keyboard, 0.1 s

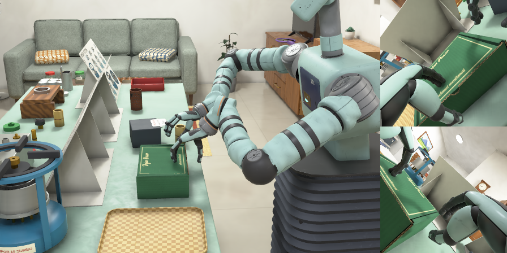R -58 588 1463, -51 82 -27, -73 -57 -38, 34, tips 13 16 104, 17 62 105, 3 62 105. L -11 605 1311, -9 100 -1, 99 9 6, 64, tips 12 -2 105, 17 -78 105, 4 -78 105. Base. Camera 1468, 0 35 94, 100 0 0

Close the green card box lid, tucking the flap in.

R> z2 thumb 0 -2 1 index 0 4 1 middle 0 -2 -1 L> x1
